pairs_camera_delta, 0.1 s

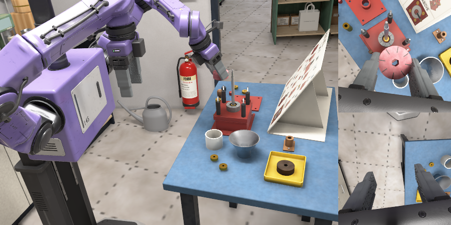R -93 -68 827, 11 86 49, 22 -51 83, 66. L 169 -136 1128, 52 63 58, 42 40 -81, 50. Base. Camera 710, -11 -86 -50

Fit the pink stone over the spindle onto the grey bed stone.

R: position x=+0 y=+0 z=+0 | L: position x=+33 y=-44 z=+18 rotation rx=-0.1 ry=-0.4 rz=-0.2 grip=-10 | base forward=+0 left=+0 turn_left=+0.0
